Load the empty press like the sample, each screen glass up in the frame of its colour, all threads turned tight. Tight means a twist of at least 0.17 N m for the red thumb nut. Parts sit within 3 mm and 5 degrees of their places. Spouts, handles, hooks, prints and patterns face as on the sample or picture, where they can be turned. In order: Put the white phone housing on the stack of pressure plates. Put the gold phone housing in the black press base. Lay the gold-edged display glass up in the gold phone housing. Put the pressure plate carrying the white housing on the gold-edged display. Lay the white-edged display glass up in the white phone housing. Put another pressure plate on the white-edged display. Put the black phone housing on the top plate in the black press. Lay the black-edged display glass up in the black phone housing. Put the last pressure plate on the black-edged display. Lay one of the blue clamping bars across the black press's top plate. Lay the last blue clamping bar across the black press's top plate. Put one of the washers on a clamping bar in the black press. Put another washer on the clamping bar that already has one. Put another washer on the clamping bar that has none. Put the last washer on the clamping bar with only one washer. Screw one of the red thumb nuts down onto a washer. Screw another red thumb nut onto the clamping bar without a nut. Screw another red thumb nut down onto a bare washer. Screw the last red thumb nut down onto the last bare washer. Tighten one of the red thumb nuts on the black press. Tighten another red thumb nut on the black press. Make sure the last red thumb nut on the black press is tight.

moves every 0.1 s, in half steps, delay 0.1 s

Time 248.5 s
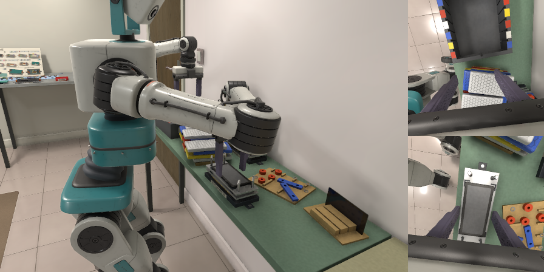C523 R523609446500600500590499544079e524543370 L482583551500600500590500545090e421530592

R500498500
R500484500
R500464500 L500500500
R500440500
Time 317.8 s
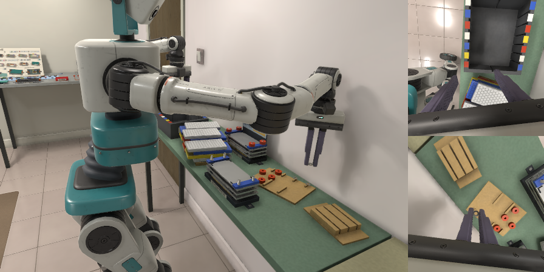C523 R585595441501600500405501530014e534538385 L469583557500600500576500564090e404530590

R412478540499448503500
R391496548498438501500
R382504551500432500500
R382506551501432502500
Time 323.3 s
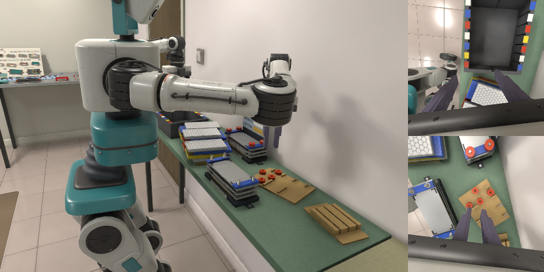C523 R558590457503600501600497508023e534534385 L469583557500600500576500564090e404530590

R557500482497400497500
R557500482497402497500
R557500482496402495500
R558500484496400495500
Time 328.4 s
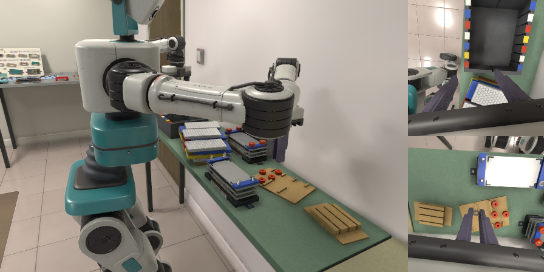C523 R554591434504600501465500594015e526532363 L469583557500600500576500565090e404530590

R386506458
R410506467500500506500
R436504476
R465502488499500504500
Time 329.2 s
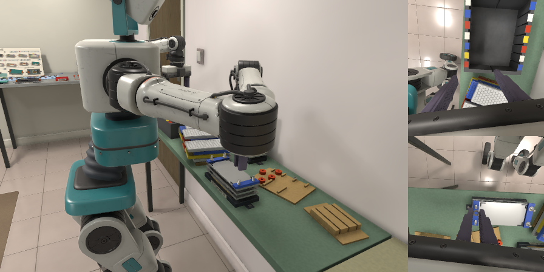C523 R527592424500600500465500594015e517533349 L469583557500600500576500564090e404530590

R501542502502500493500
R501546502503500491500
R501538502504498492500
R500528500
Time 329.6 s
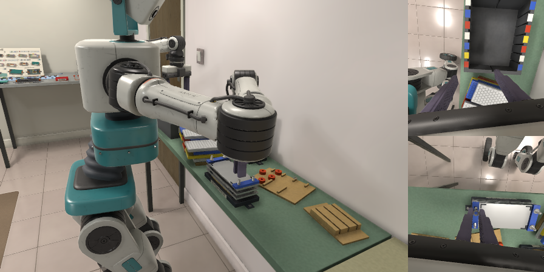C523 R527599424504600502465500594015e516536348 L469583557500600500576500564090e404530590

R500518500
hold
hold
hold
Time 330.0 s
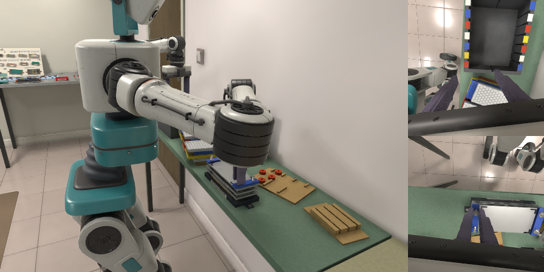C523 R527604424506600503464499593015e515537347 L469583557500600500576500564090e404530590

R500506500
R500512500
R500512500
R500508500500502500508
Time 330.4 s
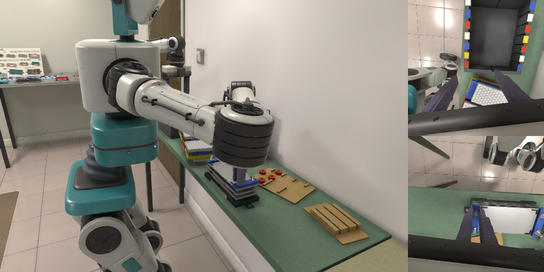C523 R527605424506600503464499593015e515538347 L469583557500600500576500564090e404530590

R500504500
hold
hold
hold
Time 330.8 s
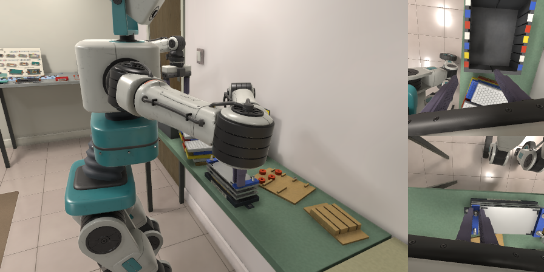C523 R527606424506600503465499594022e515538347 L469583557500600500576500564090e404530590

hold
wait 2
R500482500e503484503
R503460501e503482501
R506440505500498500500e505482503
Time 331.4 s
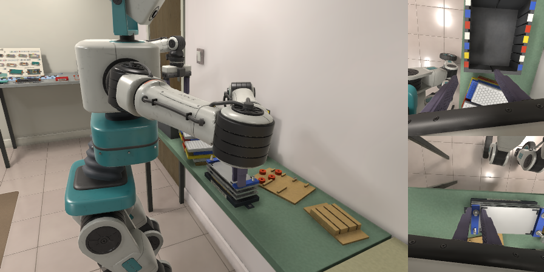C523 R527605424506600503465499594023e515537347 L469583557500600500576500564090e404531590

R513432509e515476514 Le499498498
R543446524498496501500e531480532
R572470543499494503500
R590490556497492503500
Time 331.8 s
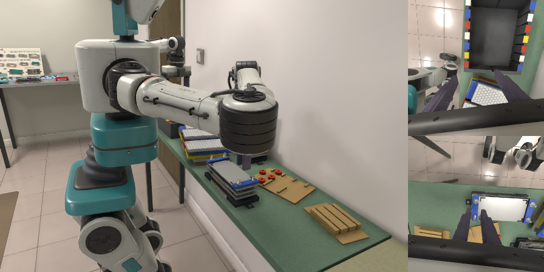C523 R532592427506600503463500593023e518532351 L469583557500600500576500564090e404530590

R600498559499492503500
R602502561499490503500
R602502561498490501500
R603502562498490501500
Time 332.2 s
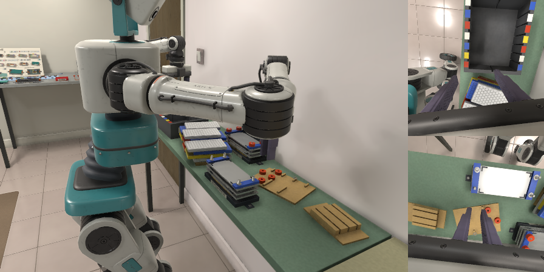C523 R552590439502600501457500590023e529532367 L469583557500600500576500564090e404530590

R603502562500492500500
R597508558500492500500
R587516551499492498500
R561540534499494498500
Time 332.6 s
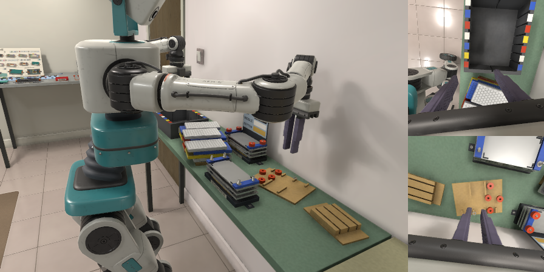C523 R574591453499600500451499587023e535532389 L469583557500600501576500564090e404530590

R532560515
R513562502
R504546501
R500524500
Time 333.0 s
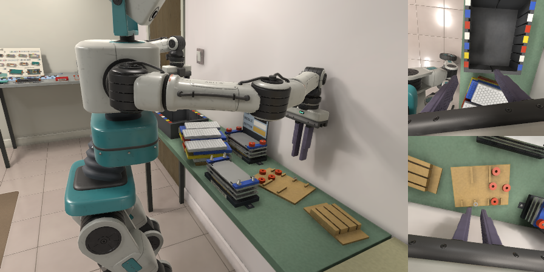C523 R582601458499600500449500586023e536536399 L469583557500600500576500564090e404530590

R500508500
hold
hold
R500510500
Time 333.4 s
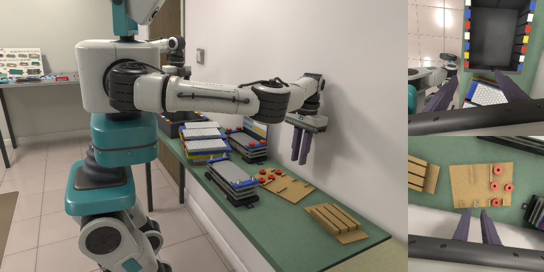C523 R582604458500600500449500586023e536537398 L469583557500600500576500564090e404530590

R500520500
R499536498
R500548500
R500552500
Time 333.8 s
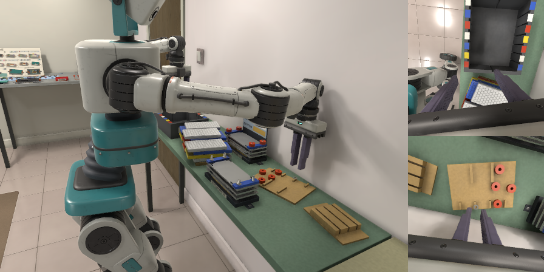C523 R582610458500600500449500586023e536539398 L469583557500600500576500564090e404530590

R500548500
R500536500
R500526500
R500514500
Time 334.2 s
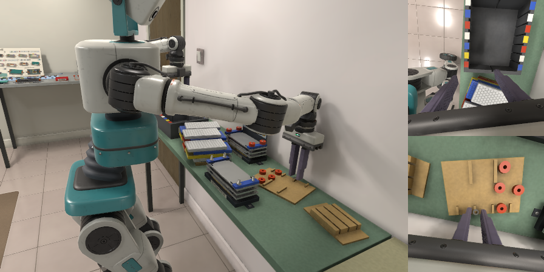C523 R582619458500600500449500586023e535544399 L469583557500600500576500564090e404530590

hold
hold
hold
R500500500500500500490
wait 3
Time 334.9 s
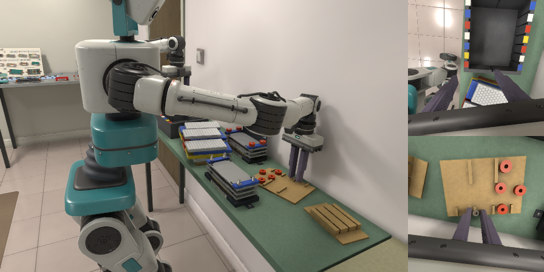C523 R582620458500600500449500586023e535545399 L469583557500600500576500564090e404530590

hold
R500500500500500500497
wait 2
R500482500
R500460500
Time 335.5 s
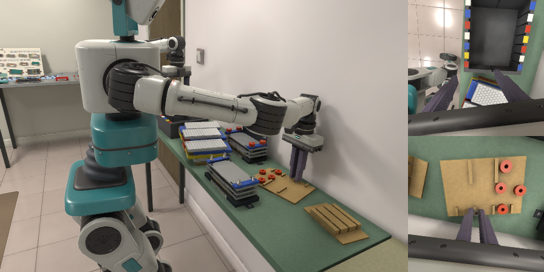C523 R582620458500600500449500586014e535545399 L469583557500600500576500564090e404530590

R500434500
R500416500
R503408501
R497412499
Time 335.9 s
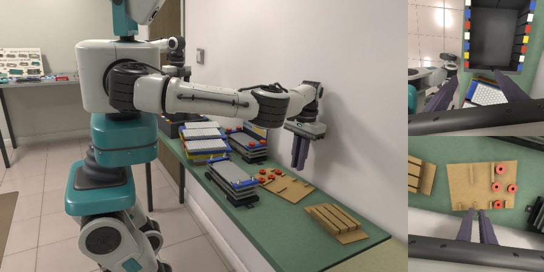C523 R582607458500600500449500586014e536539398 L469583557500600500576500564090e404530590

R477428488
R456450472
R431478454
R411496442
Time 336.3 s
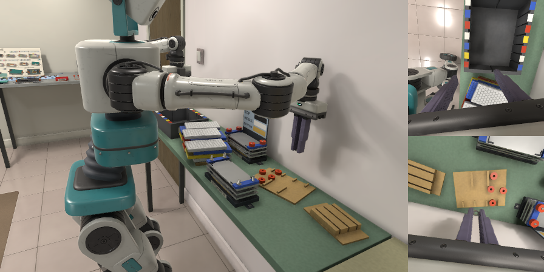C523 R577592455501600500449500586014e536532392 L469583557500600500576500564090e404530590

R401506436e474500401
R398506435
R398508435
R401508438
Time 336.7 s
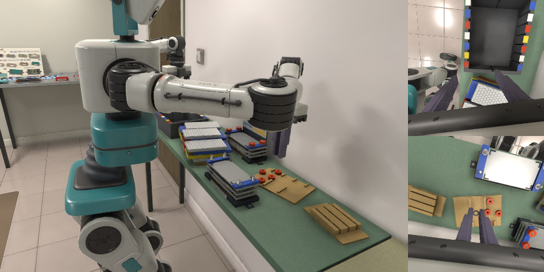C523 R557591441501600500449500586014e530532371 L469583557500600500576500564090e404530590

R420506449
R441504464
R469504482
R490502495
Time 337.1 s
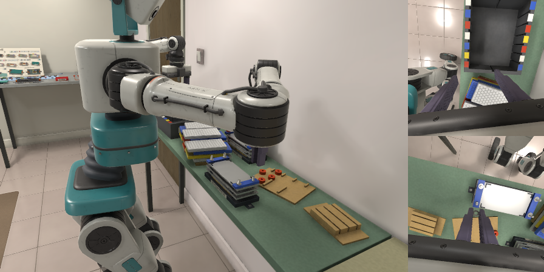C523 R540592430501600500449500586014e523533357 L469583557500600500576500564090e404530590

hold
hold
R501522502
R501542502499500503500
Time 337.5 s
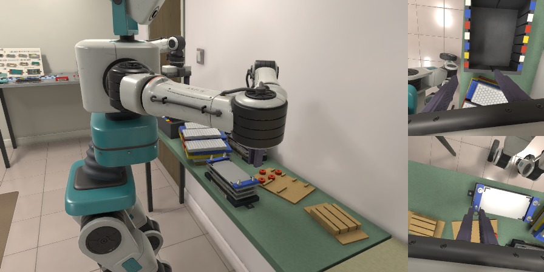C523 R539593429500600500449500586014e522533356 L469583557500600500576500564090e404530590

R503546501
R503538501
R500528500
R500516500
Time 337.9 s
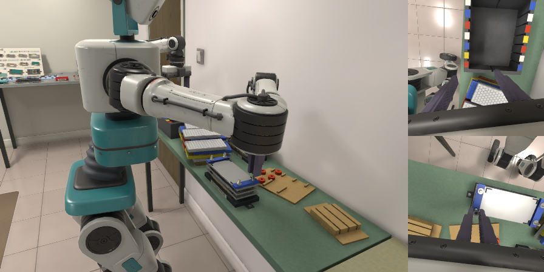C523 R539601430499600499449500586014e522537357 L469583557500600500576500564090e404530590

R500508500
hold
hold
hold
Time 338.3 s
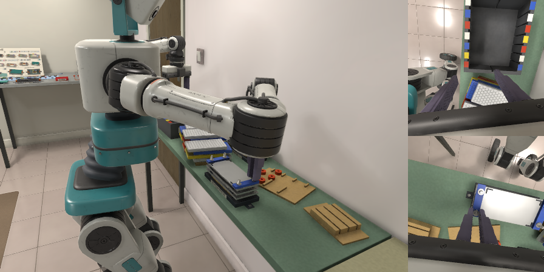C523 R539604430499600500449500586014e522538357 L469583557500600500576500564090e404530590

R500504500
R500510500
R500512500
R500510500500500500509
R500506500
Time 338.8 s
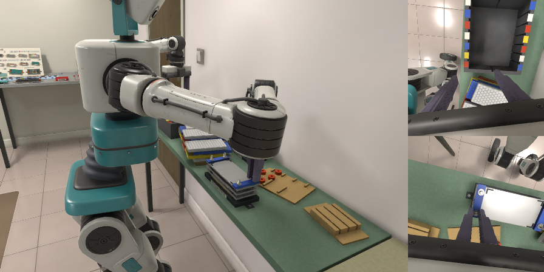C523 R539605430499600500449500586014e522538357 L469583557500600500576500564090e404530590

hold
hold
hold
hold
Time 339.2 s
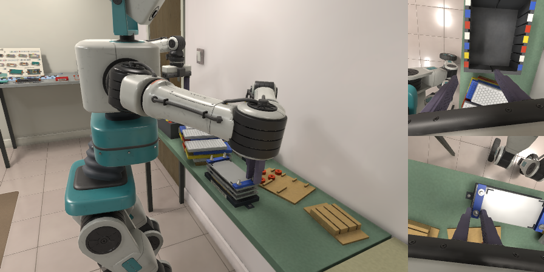C523 R539606430499600500449500586023e522539357 L469583557500600500576500564090e404530590

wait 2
R500480500
R501456502
R502432506
R508424519500498500504e514466519 Le502500499
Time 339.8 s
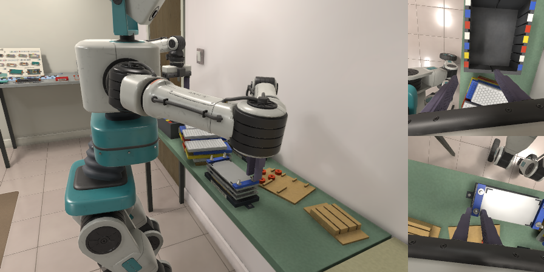C523 R539602430499600500449500586023e522537357 L469583557500600500576500564090e404530590

R525448553500492500500
R540478588500488500508
R547496611500486500500
R550500614499484498505
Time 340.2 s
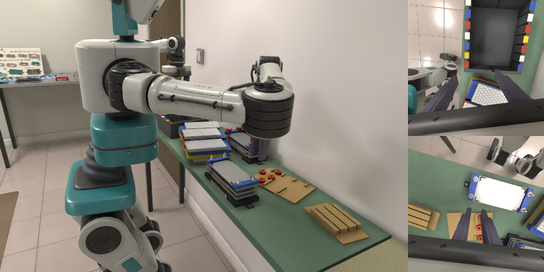C523 R544590441499600500445500583028e529532368 L469583557500600500576500564090e404530590

R549504612501484497500
R544512604501488497500
R529540568501492497500
R515566529
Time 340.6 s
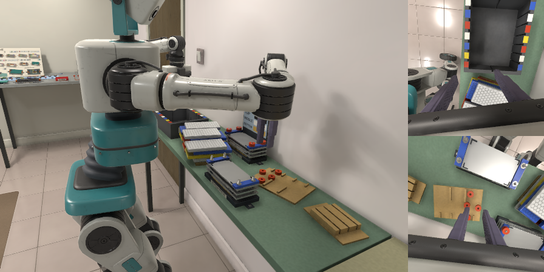C523 R554591465499600499436500577033e536532393 L469583557500600501576500564090e404530590

R506568506
R503552501
R500528500
hold
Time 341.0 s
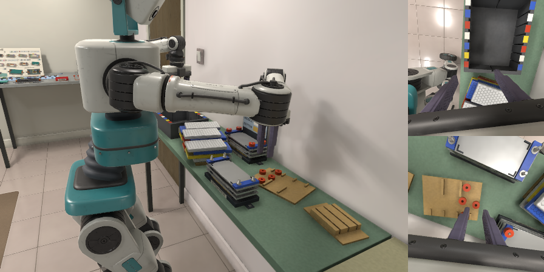C523 R555604469500600500435500576033e536538396 L469583557500600500576500564090e404530590

hold
hold
R500508500
R500520500
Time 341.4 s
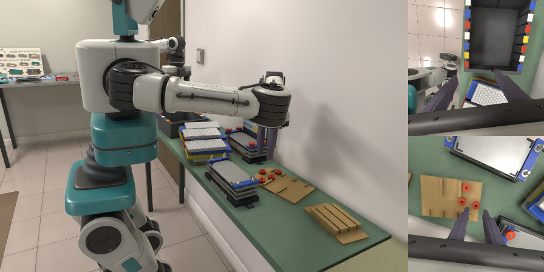C523 R555605469500600500435500576033e536539396 L469583557500600500576500564090e404530590

R499536498
R499548498
R499552498
R500548500
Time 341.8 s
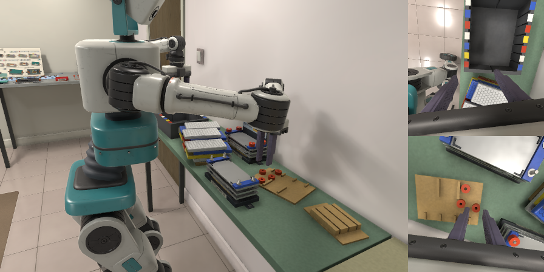C523 R555612468500600500435500576033e535542396 L469583557500600500576500564090e404530590

R500538500
R500526500
R500514500
hold
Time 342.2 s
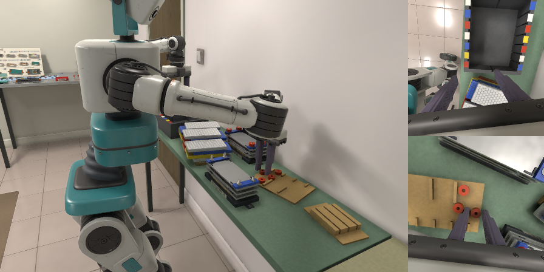C523 R555621468500600500435500576033e535546396 L469583557500600500576500564090e404530590

hold
R500500500500500500488
hold
hold
hold
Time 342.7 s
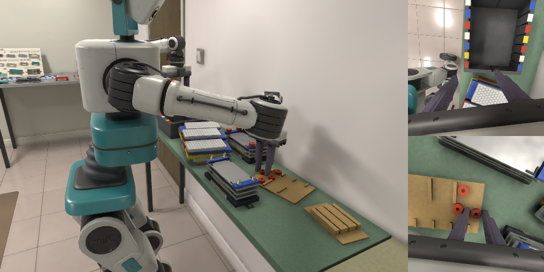C523 R555621468500600500435500576028e535546396 L469583557500600500576500564090e404530590

R500500500500500500496
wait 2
R500484500
R500462500
R501436502
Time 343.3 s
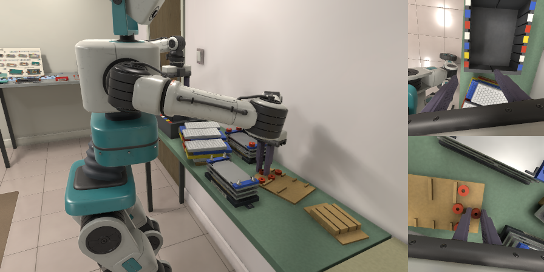C523 R555620468500600500435500576023e535546396 L469583557500600500576500564090e404530590

R500420500
R500412500
R496412499501498502500
R485422498501490502500
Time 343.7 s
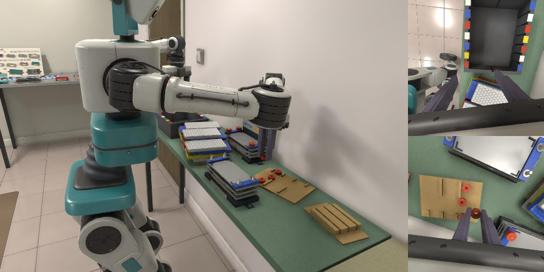C523 R555604468500600500435500576023e536538395 L469583557500600500576500564090e404530590

R468438497498478501500
R433464493498456501500
R403488490500436500500
R389500486500428500500
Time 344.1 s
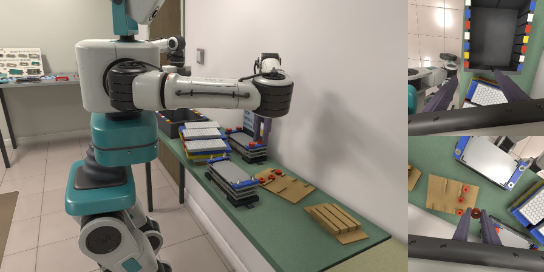C523 R547590468500600500422500563023e536532394 L469583557500600500576500564090e404530590

R385502487499426503500
R383502488499426503500e500498500
R388502489499428503500e501494510
R407502491499442503500
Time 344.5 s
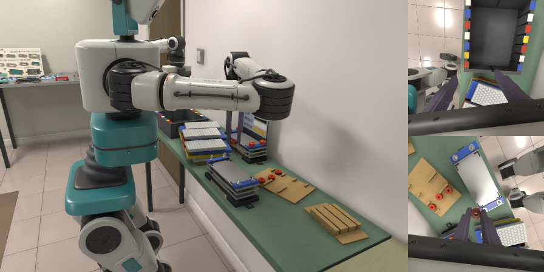C523 R523590464501600500401501513023e535532391 L469583557500600500576500564090e404530590

R433502493501458502500
R463502497501476502500
hold
hold
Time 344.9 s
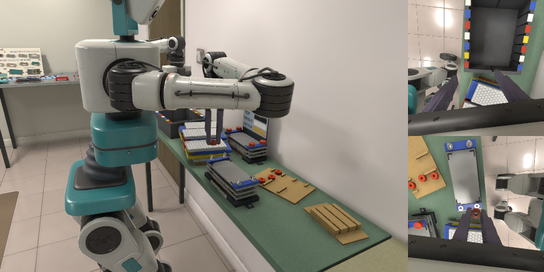C523 R508591463501600500402501480023e536532393 L469583557500600500576500564090e404530590

hold
R501524502
R499546503
R499548503
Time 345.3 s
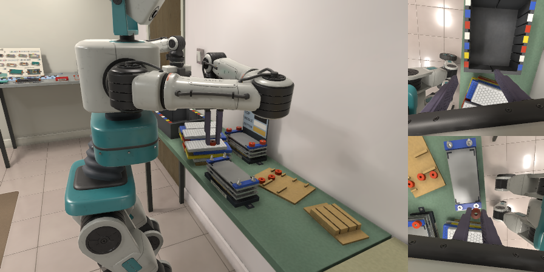C523 R508593463500600500402500480023e536533393 L469583557500600500576500564090e404530590

R500540500
R500530500
R500520500
R500510500
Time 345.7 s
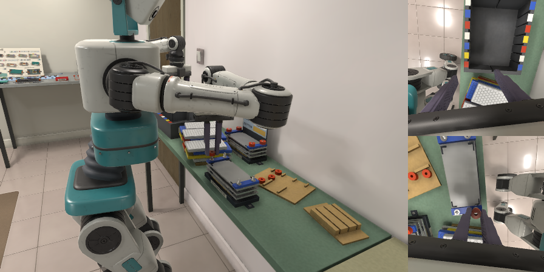C523 R508602463500600500402500480023e535538393 L469583557500600500576500564090e404530590

hold
hold
R500504500
R500508500
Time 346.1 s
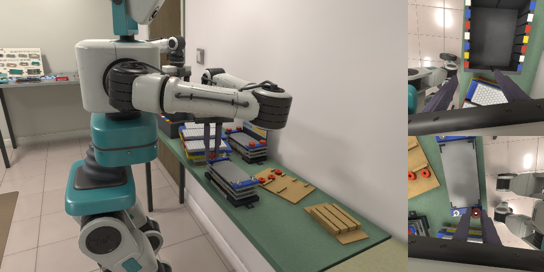C523 R508603463500600500402500480023e535539393 L469583557500600500576500564090e404530590

R500510500
R500510500501506502500
R500506500501532502500
R501504502500564500500
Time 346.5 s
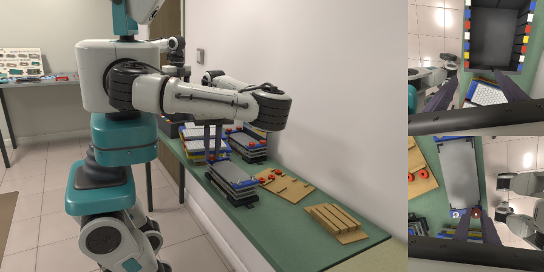C523 R508605463500600500401500484023e535540393 L469583557500600500576500564090e404530590

R501504502500592500500
R501504502501608502500
R501504502500616500500
R501504502500618500500
